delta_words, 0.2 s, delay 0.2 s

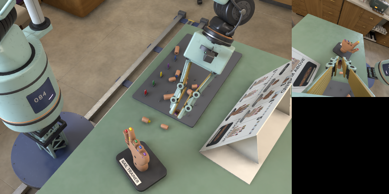R 68 777 578, -43 80 -41, -85 -21 49, 15. Base. Camera 968, -4 78 63, 100 5 0

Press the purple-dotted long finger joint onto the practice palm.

R left 50 up 12 near 66 tipnear 16 cw 4 tipleft 11 close 7 B500500500
